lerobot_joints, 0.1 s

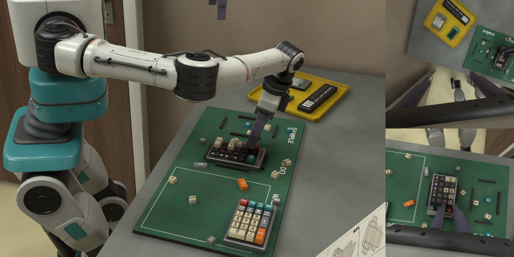R joints 88 32 -97 69 -76 88 -117, 512 -193 858, -23 11 -97, 45 89 0, 24. L joints 115 35 -92 86 -70 104 -127, 480 180 1100, 0 0 -100, 0 -100 0, 128. Torso joints 342. Base. Camera 182 -1251 1580, 13 84 -53, 99 -15 1
{"right_j1.pos": 87.5, "right_j2.pos": 31.6, "right_j3.pos": -96.9, "right_j4.pos": 69.1, "right_j5.pos": -75.8, "right_j6.pos": 88.3, "right_j7.pos": -116.8, "right_grip.pos": 19, "left_j1.pos": 115.3, "left_j2.pos": 34.6, "left_j3.pos": -91.6, "left_j4.pos": 85.6, "left_j5.pos": -69.9, "left_j6.pos": 104.0, "left_j7.pos": -126.7, "left_grip.pos": 100, "t1.pos": 341.7, "forward.pos": 0.0, "left.pos": 0.0, "turn_left.pos": 0.0}

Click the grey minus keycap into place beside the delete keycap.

{"right_j1.pos": 88.3, "right_j2.pos": 32.9, "right_j3.pos": -96.7, "right_j4.pos": 72.8, "right_j5.pos": -75.5, "right_j6.pos": 88.3, "right_j7.pos": -113.4, "right_grip.pos": 19, "left_j1.pos": 115.3, "left_j2.pos": 34.6, "left_j3.pos": -91.6, "left_j4.pos": 85.7, "left_j5.pos": -69.9, "left_j6.pos": 104.0, "left_j7.pos": -126.7, "left_grip.pos": 100, "t1.pos": 341.8, "forward.pos": 0.1, "left.pos": 0.0, "turn_left.pos": 0.0}
